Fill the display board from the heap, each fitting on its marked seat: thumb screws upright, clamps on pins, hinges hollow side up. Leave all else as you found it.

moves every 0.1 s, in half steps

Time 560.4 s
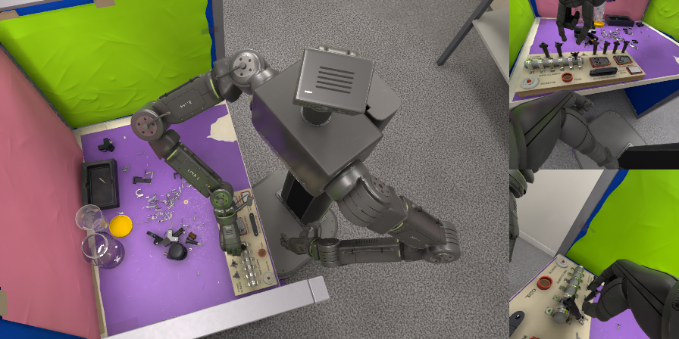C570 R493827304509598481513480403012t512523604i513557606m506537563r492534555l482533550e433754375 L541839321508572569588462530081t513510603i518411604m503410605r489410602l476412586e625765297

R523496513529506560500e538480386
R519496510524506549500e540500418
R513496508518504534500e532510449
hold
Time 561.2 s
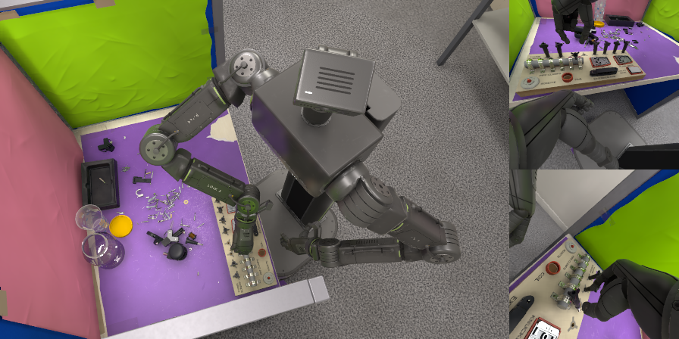C570 R495826305476597497513500401012t512523604i513557606m506537563r492534555l482533550e439753359 L541839321508572569588462530081t513510603i518411604m503410605r489410602l476412586e625765297

R494514501e500518516
R488530501e502532530
R484544500
R484552502
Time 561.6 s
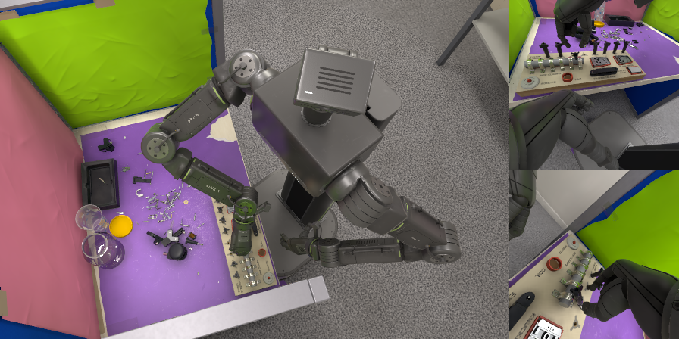C570 R493831305476597497512500401012t512523604i513557606m506537563r492534555l482533550e439756362 L541839321508572569588462530081t513510603i518411604m503410605r489410602l476412586e625764297

R490548503
R496540502
R498526502
hold
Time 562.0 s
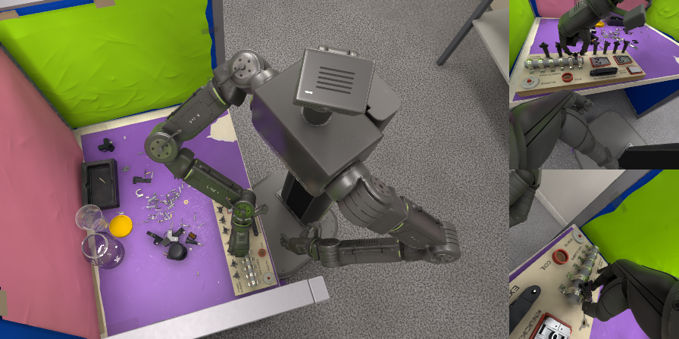C570 R492837305476597497513500401012t512523604i513557606m506537563r492534555l482533550e441760364 L541839321508572569588462530081t513510603i518411604m503410605r489410602l476412586e624764297

hold
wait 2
Rt501501500i500498500
Rt501504500i500496500
Ri500496500
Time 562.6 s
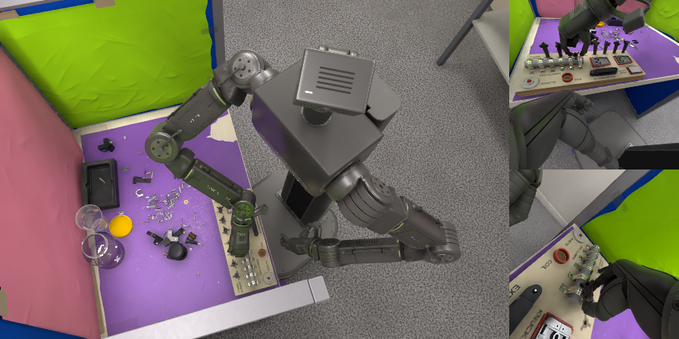C570 R492837305476597497513500401010t513524604i513556606m506537563r492534555l482533550e441761364 L541839321508572569588462530081t513510603i518411604m503410605r489410602l476412586e624764297

Ri500495500
Rt500503500i500495500
Ri500495500
Rt500503500i501495500
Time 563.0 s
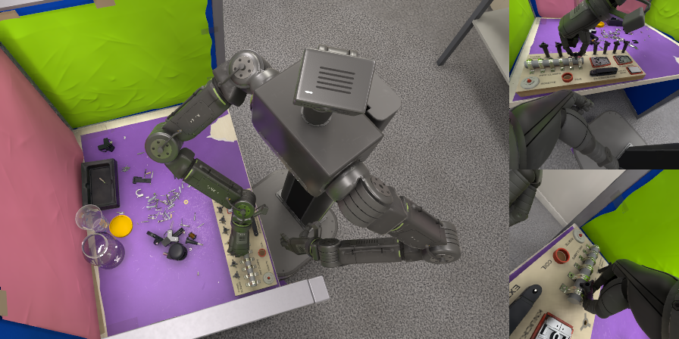C570 R492837305476597497513500401003t513527604i513550606m506537563r492534555l482533550e441761364 L541839321508572569588462530081t513510603i518411604m503410605r489410602l476412586e624764297

Rt499500500
Rt500503499i501495498m500500499l500500499
Rt500506498i501493497m500500497r500500497l500500498
Rt501508498i501493497
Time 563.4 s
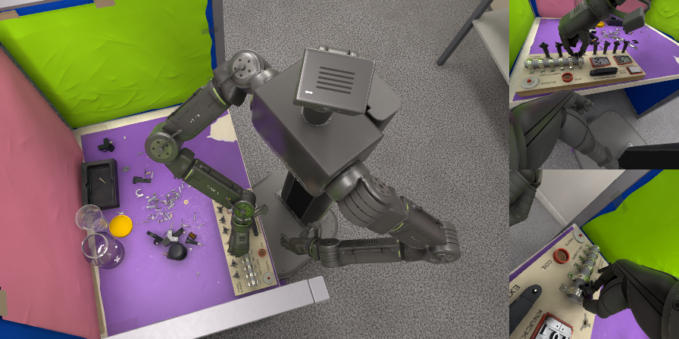C570 R492837305476597497513500401002t513527604i514548605m506537562r492534555l482533549e441761364 L541839321508572569588462530081t513510603i518411604m503410605r489410602l476412586e624764297

Ri501493498m500500497l500500498
Rm500500497r500500498l500500498
Ri501492498r500500498
Rm500500497r500500498l500500498
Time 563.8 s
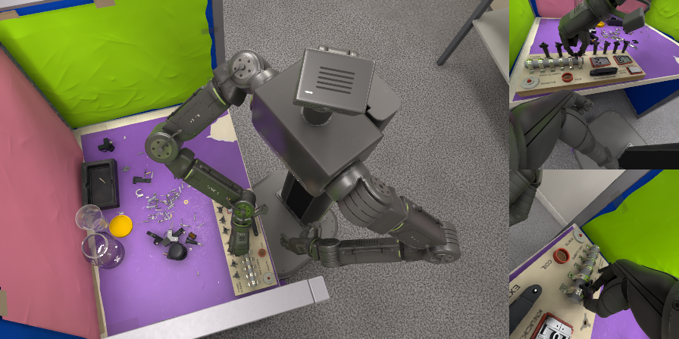C570 R492837305476597497513500401001t513528604i514548606m506537558r492534552l482533547e441761364 L541839321508572569588462530081t513510603i518411604m503410605r489410602l476412586e624764297

hold
hold
R500494502t502506498m500500499r500501499l500501499
R500488502
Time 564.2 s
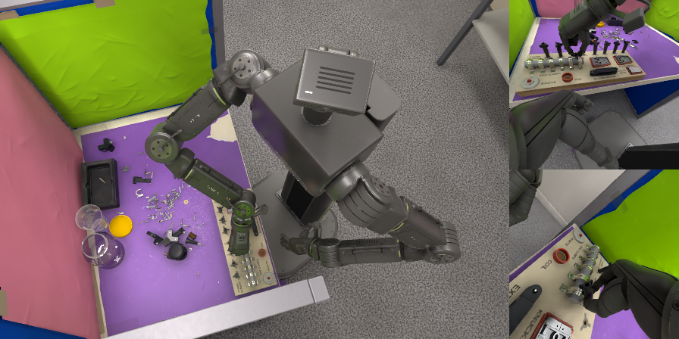C570 R492837305476597497513500401001t513528604i513548606m506537556r492534550l482534545e441761364 L541839321508572569588462530081t513510603i518411604m503410605r489410602l476412586e624764297

R500480502
R502470502
R502464502
R502462502e489478493
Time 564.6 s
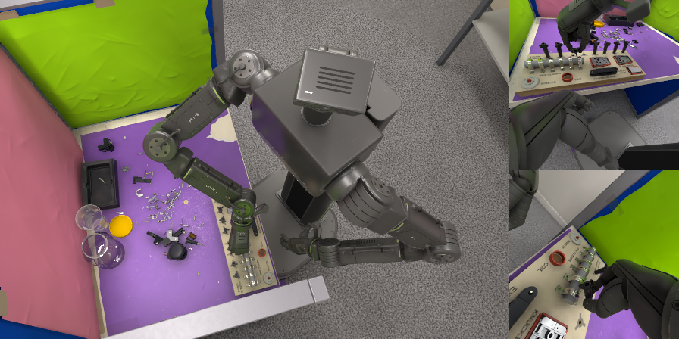C570 R492834305476597497513500401002t513528604i513547606m506537555r492535550l482534545e440759364 L541839321508572569588462530081t513510603i518411604m503410605r489410602l476412586e624764297

R500470502
hold
hold
hold
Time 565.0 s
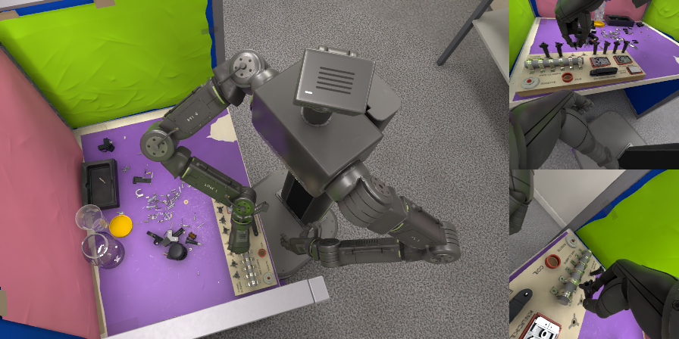C570 R492830305476597497513500401002t513528604i513547606m506537555r492535550l482534545e439757364 L541839321508572569588462530081t513510603i518411604m503410605r489410602l476412586e625765297

hold
R498498502495508489500
R494496501490520479500
R488496499484532464500
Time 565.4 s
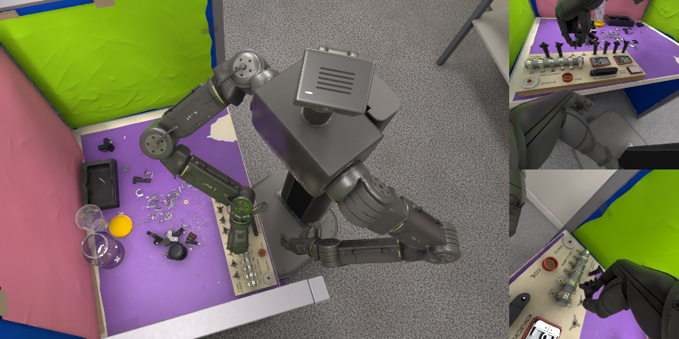C570 R492830305482598496507497400002t513528604i513547606m506537555r492535550l482534545e438757365 L541839321508572569588462530081t513510603i518411604m503410605r489410602l476412586e625765297

R482496500480544451500
R478496499475552441500e493540596
R476496499472560434500e502544605
R476496499470564430500e511550608
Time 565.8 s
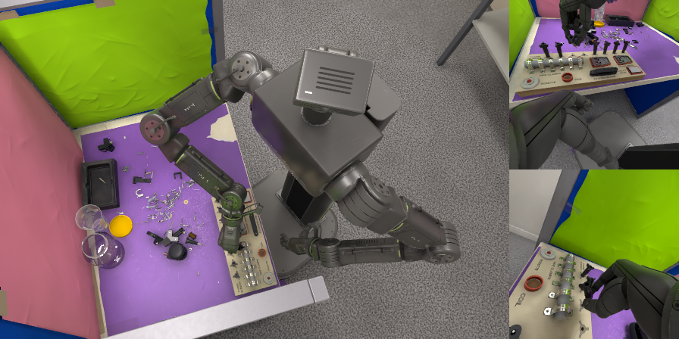C570 R490829304510598484477487404002t513528604i513547606m506537555r492535550l482534545e437763379 L541839321508572569588462530081t513510603i518411604m503410605r489410602l476412586e625765297

R476498499470566428500e523554609
R476500501470564428500e534556605
R478502501470562432500e543554596
R480504502473556438500
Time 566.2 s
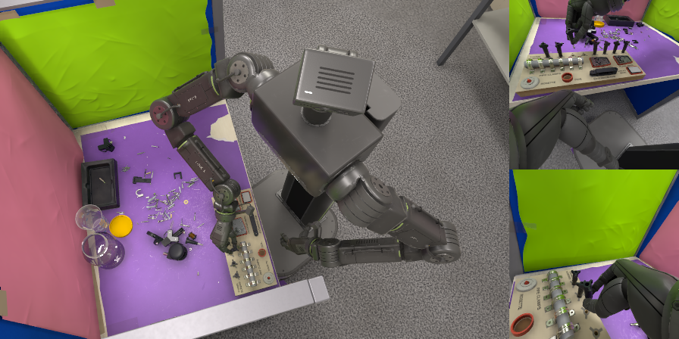C570 R487829303536585462441489420002t513528604i513547606m506537555r492535550l482534545e441771394 L541839321508572569588462530081t513510603i518411604m503410605r489410602l476412586e625765297

R484510502476550447500
R490520503483538460500
R494530503487526472500
R498526502
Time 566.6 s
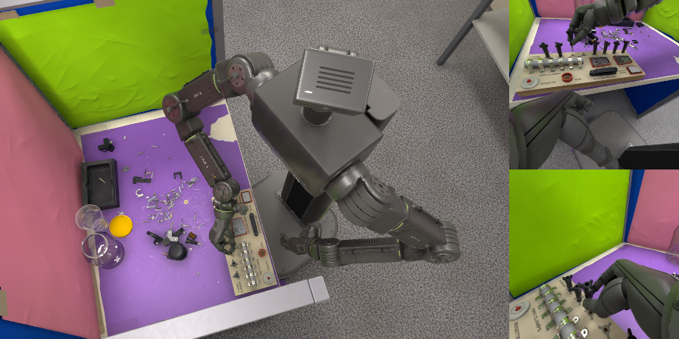C570 R486831302544572446425497434002t513528604i513547606m506537555r492535550l482534545e448777403 L541839321508572569588462530081t513510603i518411604m503410605r489410602l476412586e625765297

hold
R500506502
hold
R500500502
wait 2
R502504500
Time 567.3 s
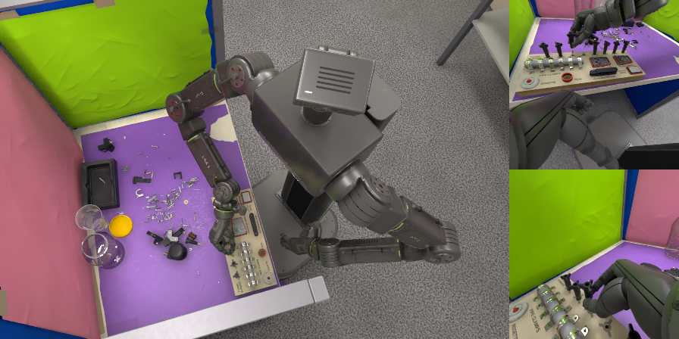C570 R486833302545570445424497435002t513528604i513547606m506537555r492535550l482534545e450779404 L541839321508572569588462530081t513510603i518411604m503410605r489410602l476412586e625765297

R502508500502500500500
R502510500
R502508500
R502508500
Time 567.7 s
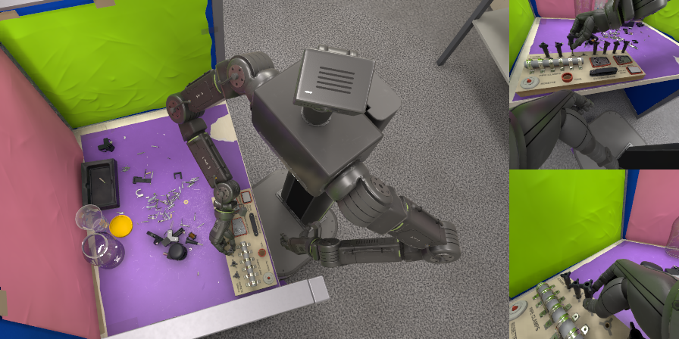C570 R486834302545571445424498435002t513528604i513547606m506537555r492535550l482534545e451779404 L541839321508572569588462530081t513510603i518411604m503410605r489410602l476412586e625765297

R500506500
R500506500
R500506502
R500508502
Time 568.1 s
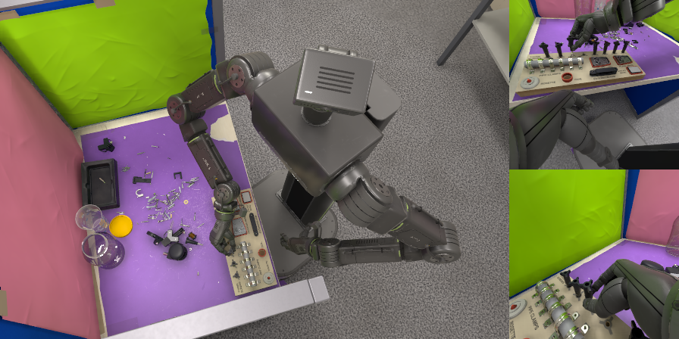C570 R486835302545571445424498435002t513528604i513547606m506537555r492535550l482534545e451780404 L541839321508572569588462530081t513510603i518411604m503410605r489410602l476412586e625765297

R500510502
R500510502
R500510502
R500510500
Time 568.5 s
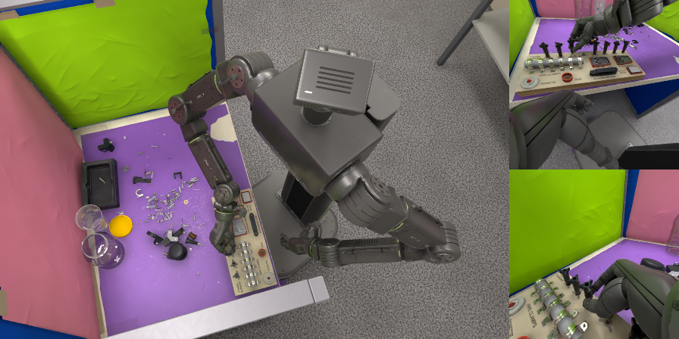C570 R486837302545571445424498435002t513528604i513547606m506537555r492535550l482534545e452780404 L541839321508572569588462530081t513510603i518411604m503410605r489410602l476412586e625765297

R500512500e503502494
R500512500e503502494
R502512502e502502496
R502508502
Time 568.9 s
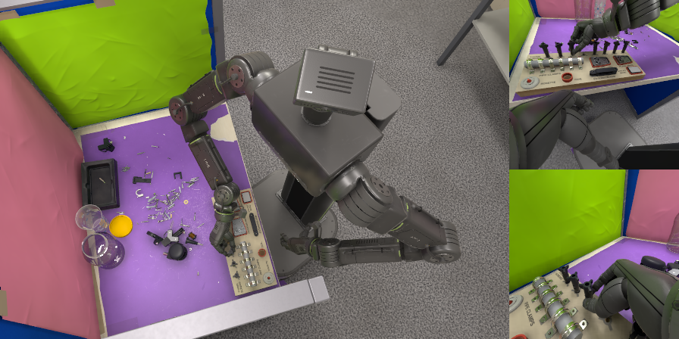C570 R486839302544571445424498435002t513528604i513547606m506537555r492535550l482534545e452781403 L541839321508572569588462530081t513510603i518411604m503410605r489410602l476412586e625765297

hold
hold
hold
Rt501505499i501495498r500501499
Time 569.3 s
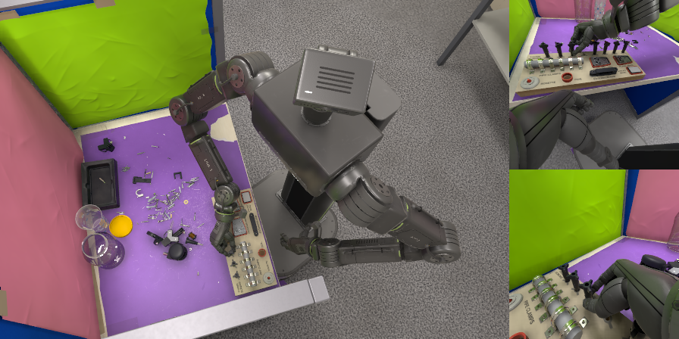C570 R486839302544571445424498435002t513528604i513547606m506537555r492535550l482534545e453781403 L541839321508572569588462530081t513510603i518411604m503410605r489410602l476412586e625765297

Rt500502500i500498500r500500499
Rt500499500i500501500r500499500
Rt500499500i500501500r500499501
Rt500498500i500502500
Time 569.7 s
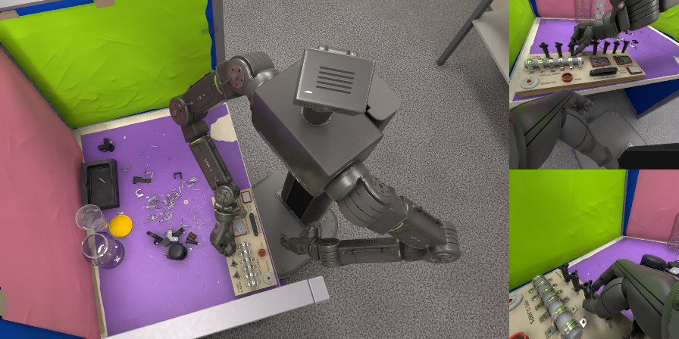C570 R486839302544571445424498435004t513526604i513549606m506537555r492534550l482534545e453781403 L541839321508572569588462530081t513510603i518411604m503410605r489410602l476412586e625765297

Rt500497500
Rt500494500i499507500m500500501r500500501l500500501
Rt500494500i499508499m500501503r500500503l501499502
Rt500497500l500499503
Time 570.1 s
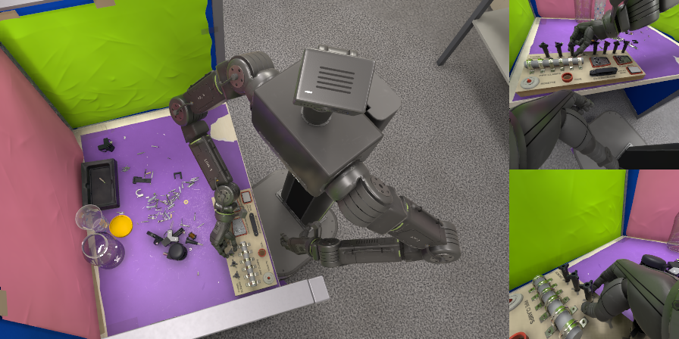C570 R486839302544571445424498435013t513521604i513555606m506537557r492534552l482534546e453781403 L541839321508572569588462530081t513510603i518411604m503410605r489410602l476412586e625765297

Rm500501503r500500503
hold
Rm499500502r500500502l500500501
Rr500500502l500500501
hold
Rm500500501l501500501
Rl501499501
Rl501500501
Rm500499501l500500501
R500496502
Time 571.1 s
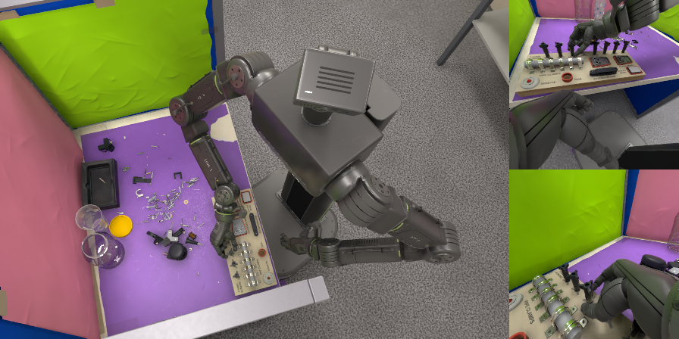C570 R486839302544571445424498435014t513521604i512558605m505538561r492534555l482533550e453781403 L541839321508572569588462530081t513510603i518411604m503410605r489410602l476412586e625765297

R493482511
R484466518502498502500m500500501
R471454523508492515500m500500501
R459452521519484530500
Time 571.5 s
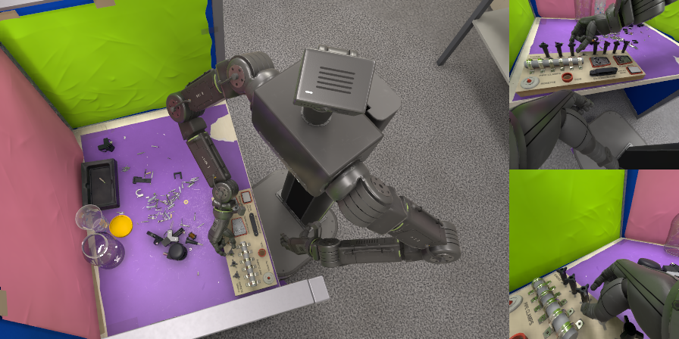C570 R484835304544572447425497434014t513521604i512558605m505537562r492534555l482533550e450778405 L541839321508572569588462530081t513510603i518411604m503410605r489410602l476412586e625765297

R452464518530474550500e428432465
R448478514541464563500e426428443
R444492512546460572500e434428428
R444498512550458574500e445434421
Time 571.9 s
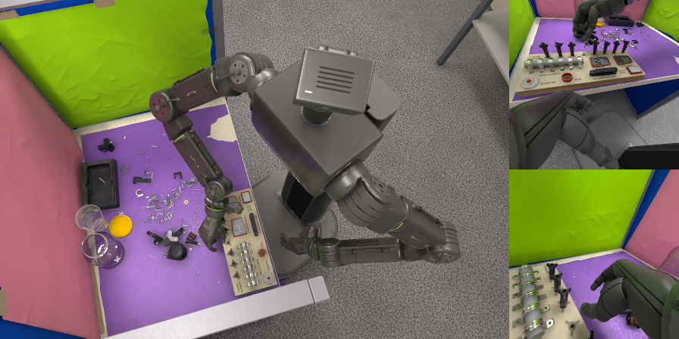C570 R476832307527590467438490422014t513521604i512558605m505537562r492534555l482533550e439768399 L541839321508572569588462530081t513510603i518411604m503410605r489410602l476412586e625765297

R442502511549458576500e457438418
R446504512550458574500
R448504510546460570500
R454504511543466563500
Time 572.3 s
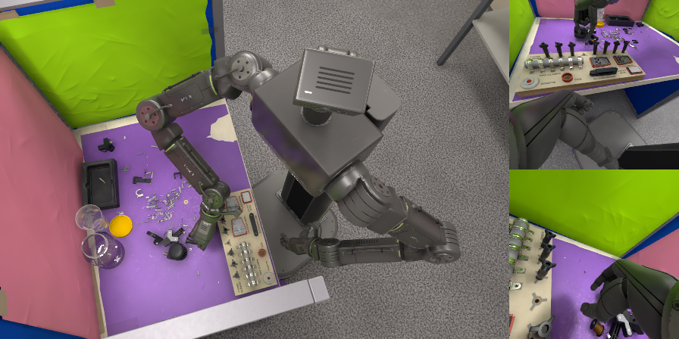C570 R466833309493600493461491408014t513521604i512558605m505537562r492534555l482533550e434760387 L541839321508572569588462530081t513510603i518411604m503410605r489410602l476412586e625765297

R463502510536472555500
R471502507527478543500
R481502506519484528500
R490500503e498490480
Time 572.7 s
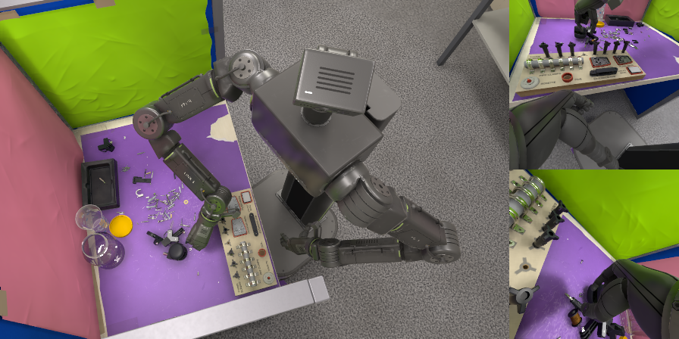C570 R460833311468594507475498403014t513521604i512558605m505537562r492534555l482533550e433757380 L541839321508572569588462530081t513510603i518411604m503410605r489410602l476412586e625765297

Re499492488
hold
hold
hold
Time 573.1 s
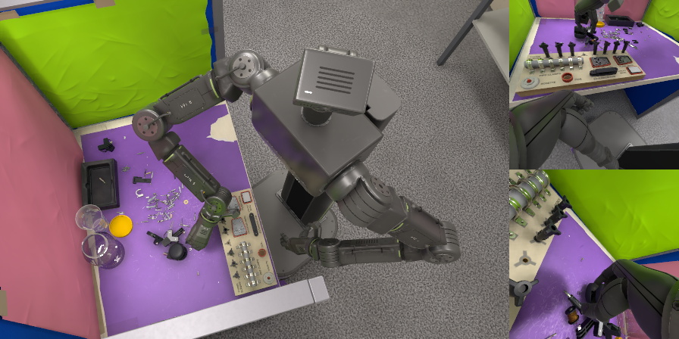C570 R459833311465593508477500403014t513521604i512558605m505537562r492534555l482533550e433756378 L541839321508572569588462530081t513510603i518411604m503410605r489410602l476412586e624764297

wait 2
R498516502t500501500i500499500
R492534501498498498500t500506499i501494499m500500499r500500499l500500499
R490552503t500502500i500498500m500500501r499500500l500499500
R488560503498496496500t500502500i500498500m500499500r499500500
